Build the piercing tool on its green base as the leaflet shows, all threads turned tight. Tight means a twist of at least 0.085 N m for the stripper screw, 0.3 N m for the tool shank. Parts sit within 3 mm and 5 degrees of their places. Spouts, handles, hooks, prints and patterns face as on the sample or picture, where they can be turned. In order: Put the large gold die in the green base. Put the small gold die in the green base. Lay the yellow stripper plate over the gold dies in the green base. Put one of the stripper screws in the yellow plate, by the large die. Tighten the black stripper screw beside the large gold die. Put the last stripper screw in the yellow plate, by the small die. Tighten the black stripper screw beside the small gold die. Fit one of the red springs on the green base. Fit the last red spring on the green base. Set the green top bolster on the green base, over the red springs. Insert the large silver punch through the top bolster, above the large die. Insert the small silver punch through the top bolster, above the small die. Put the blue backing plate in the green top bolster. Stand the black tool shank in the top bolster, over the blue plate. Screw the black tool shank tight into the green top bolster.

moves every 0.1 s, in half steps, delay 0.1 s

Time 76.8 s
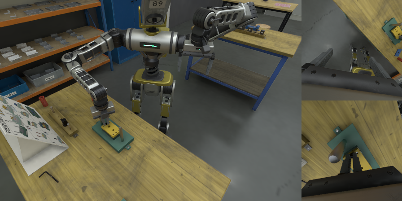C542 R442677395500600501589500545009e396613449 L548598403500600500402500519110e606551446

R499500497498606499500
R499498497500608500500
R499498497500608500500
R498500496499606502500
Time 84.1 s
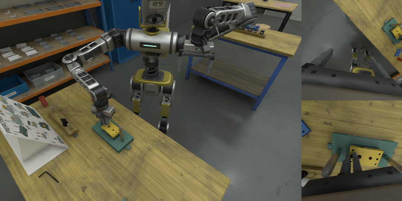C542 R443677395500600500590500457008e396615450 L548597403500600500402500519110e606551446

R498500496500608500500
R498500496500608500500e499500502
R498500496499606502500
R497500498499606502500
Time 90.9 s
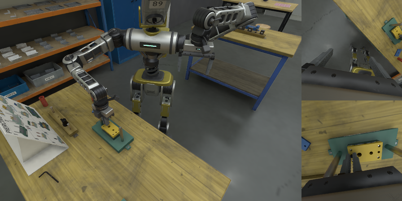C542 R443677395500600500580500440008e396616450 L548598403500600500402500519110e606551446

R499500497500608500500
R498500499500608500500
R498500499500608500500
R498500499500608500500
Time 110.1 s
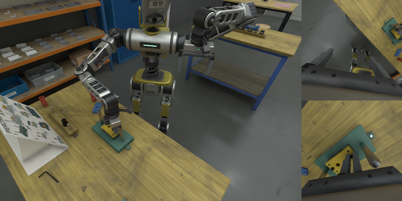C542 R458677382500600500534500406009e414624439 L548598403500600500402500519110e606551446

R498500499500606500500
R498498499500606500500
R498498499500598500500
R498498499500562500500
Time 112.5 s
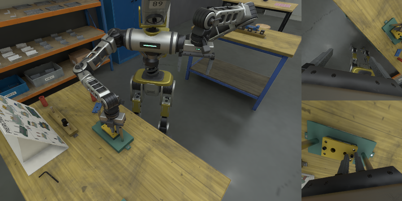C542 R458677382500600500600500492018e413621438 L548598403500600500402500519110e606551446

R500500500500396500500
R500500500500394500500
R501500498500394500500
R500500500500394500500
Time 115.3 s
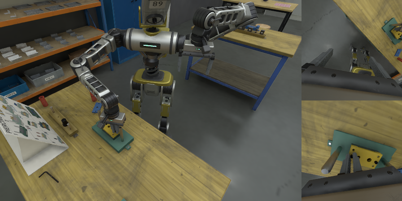C542 R458677382500600500404500530009e412613437 L548598403500600500402500519110e606551446

R500500500501604498500
R500500500501606498500
R500500500500606500500
R500500500500606500500
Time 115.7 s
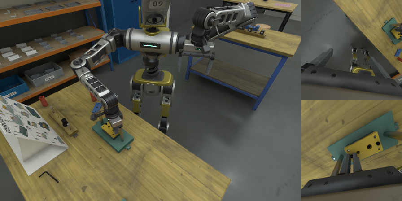C542 R458677382500600500454500589009e412615437 L548598403500600500402500519110e606551446

R500500500500604500500
R501500498500604500500
R501500498500606500500
R501500498500606500500
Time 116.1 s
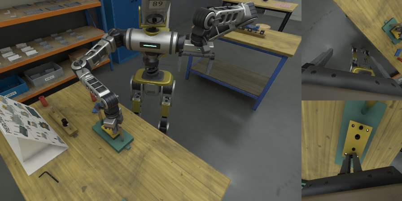C542 R458677382500600500531500595009e412616437 L548598403500600500402500519110e606551446

R501500498500604500500
R499500497498604499500
R499500497498606499500
R499500497500606500500
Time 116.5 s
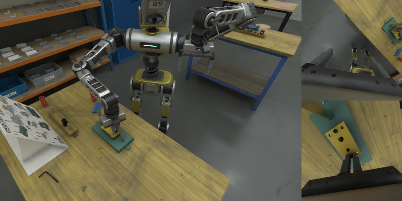C542 R458677382500600500589500545009e412618438 L548598403500600500402500519110e606551446

R499500497500606500500
R499500497498606499500
R499500497498604499500
R499500497500604500500
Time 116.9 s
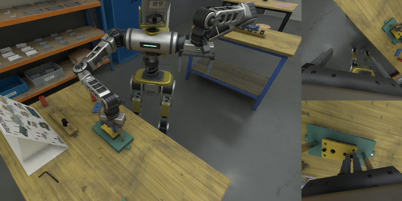C542 R458677382500600500597500477009e413621438 L548598403500600500402500519110e606551446

R499500497500606500500
R499500497500606500500
R498500499500606500500
R498500499500604500500
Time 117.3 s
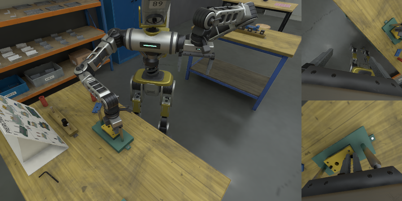C542 R458677382500600500543500410009e414623438 L548598403500600500402500519110e606551446

R498500499500604500500e506520506
R498500499500606500500
R498500499500606500500
R498500499500582500500
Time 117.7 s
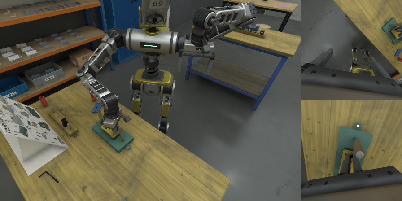C542 R458677382500600500466500406009e415627439 L548598403500600500402500519110e606551446

R498500499500540500500
hold
hold
R498500499500498500510
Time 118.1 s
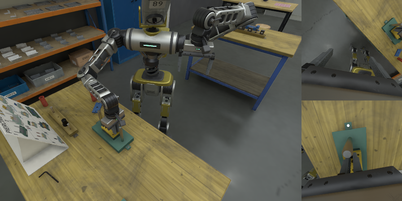C542 R458677382500600500441500419009e416629440 L548598403500600500402500519110e606551446

R498500499500498500508
hold
hold
R500500500500492500500
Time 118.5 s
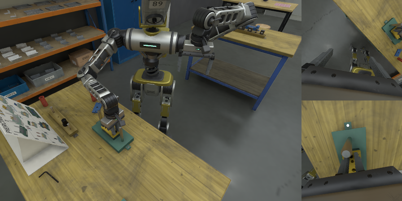C542 R458677381500600500442500419017e416628440 L548598403500600500402500519110e606551446

R500500500500456500500
R500500500500416500500
R500500500500398500500
R502500501500396500500
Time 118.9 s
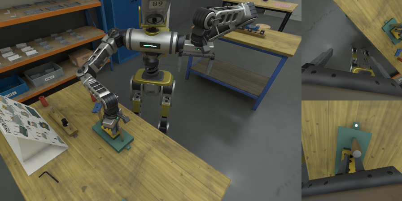C542 R458677381500600500481500402017e415627439 L548598403500600500402500519110e606551446

R500498500500396500500
R500500500500394500500
R500500500498394499500
R500500500500396500500
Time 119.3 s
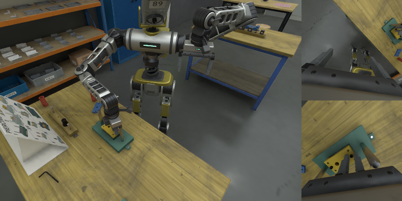C542 R458677381500600500548500412017e414624439 L548598403500600500402500519110e606551446

R500500500500396500500
R500500500500394500500
R500500500500394500500
R500500500500394500500
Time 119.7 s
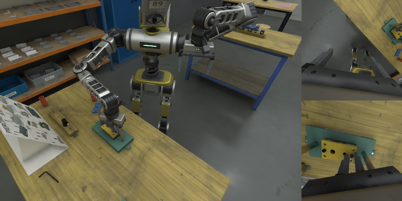C542 R457677381500600500596500472017e413621438 L548598403500600500402500519110e606551446

R500498500498394499500
R500500500500396500500
R500500500500396500500
R500500500500394500500
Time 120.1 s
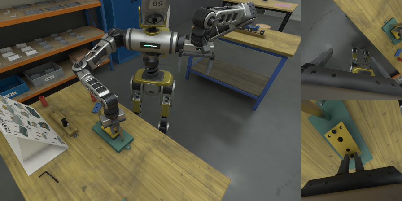C542 R457677382500600500587500549017e412619438 L548598403500600500402500519110e606551446

R500500500500394500500
R500500500500396500500
R500500500500396500500
R500498500500394500500
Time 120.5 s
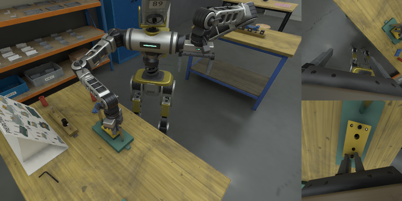C542 R457677382500600500517500599017e412617437 L548598403500600500402500519110e606551446

R500500500500394500500
R500500500500394500500
R500500500500396500500
R500500500500396500500
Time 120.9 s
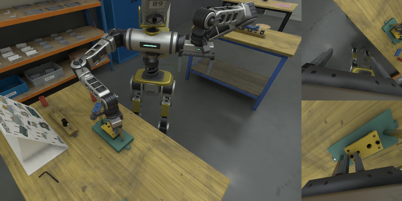C542 R458677382500600500441500581017e412615437 L548598403500600500402500519110e606551446

R500500500500394500500
R500500500500394500500
R500500500500396500500
R500500500500402500500
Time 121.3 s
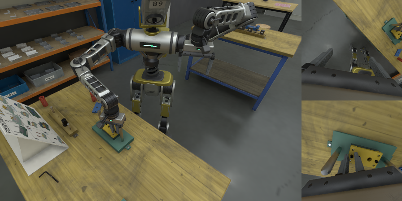C542 R458677382500600500401500515017e412613437 L548598403500600500402500519110e606551446

R500500500500438500500
hold
hold
R500500500500500500483
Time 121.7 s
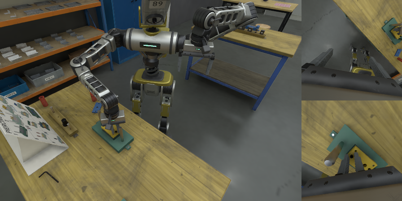C542 R458677382500600500403500478017e412612436 L548598403500600500402500519110e606551446

hold
hold
hold
R498500499500508500500
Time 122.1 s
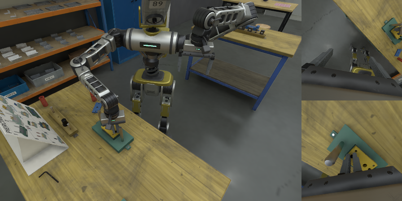C542 R458677382500600500403500477009e412613436 L548598403500600500402500519110e606551446

R498500499500544500500
R498500499500584500500
R500500500500602500500
R500500500500604500500
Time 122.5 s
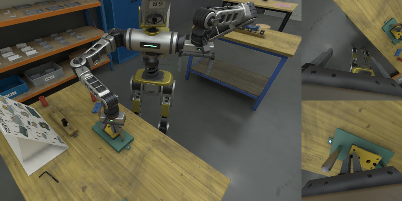C542 R458677382500600500402500519009e412613436 L548598403500600500402500519110e606551446

R500500500500604500500
R500500500500606500500
R500500500500606500500
R500500500500604500500
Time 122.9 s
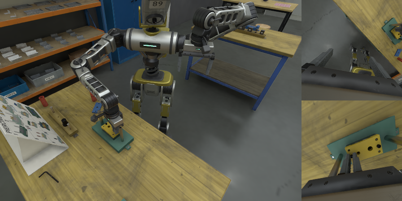C542 R458677382500600500445500584009e412614437 L548598403500600500402500519110e606551446

R500500500500604500500
R501500498500606500500
R501500498500606500500
R501500498500604500500
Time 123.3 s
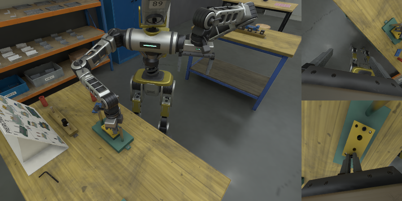C542 R458677382500600500511500599009e412616437 L548598403500600500402500519110e606551446

R501500498500604500500
R499500497500606500500
R499500497498606499500
R499500497498606499500
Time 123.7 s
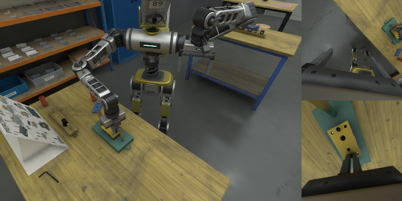C542 R458677382500600500584500554009e412618437 L548598403500600500402500519110e606551446

R499500497498606499500
R499500497500604500500
R499500497500604500500
R499500497498606499500
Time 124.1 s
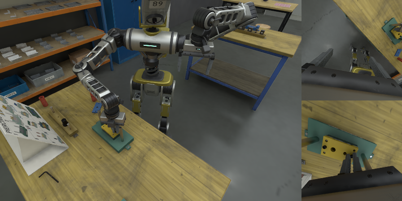C542 R458677382500600500598500478009e413620438 L548598403500600500402500519110e606551446

R499500497498606499500
R499500497500606500500
R499500497500606500500
R498500499500604500500
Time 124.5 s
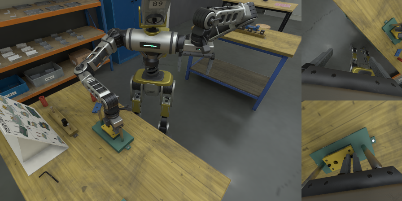C542 R458677382500600500552500415009e413623438 L548598403500600500402500519110e606551446

R498500499500604500500
R498500499500606500500
R498500499500606500500
R498500499500598500500
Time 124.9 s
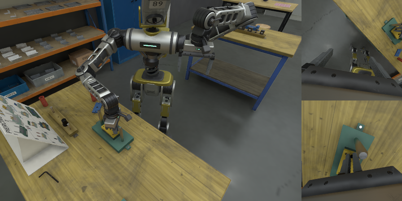C542 R458677382500600500476500403009e414626439 L548598403500600500402500519110e606551446

R498500499500560500500
R498498499500522500500
hold
hold
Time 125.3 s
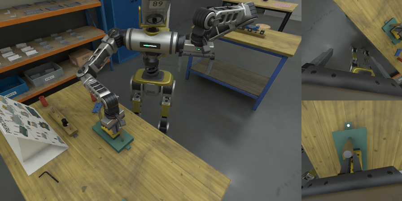C542 R458677382500600500442500419009e415627439 L548598403500600500402500519110e606551446

R498498499500498500510
R498498499500498500509
hold
hold
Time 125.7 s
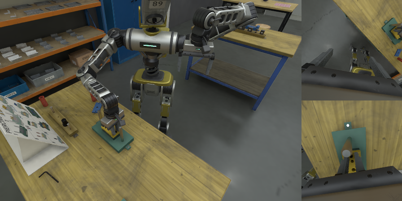C542 R457677381500600500442500418018e415627439 L548598403500600500402500519110e606551446

R502502501500492500500
R502502501500456500500
R500500500500416500500
R500498500500398500500
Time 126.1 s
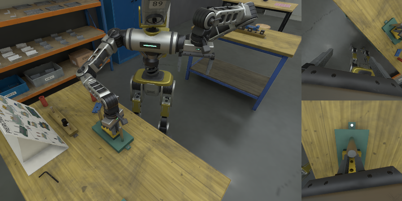C542 R458677382500600500462500407018e415627439 L548598403500600500402500519110e606551446

R500498500500396500500
R500500500500396500500
R498500499500394500500
R498500499500394500500
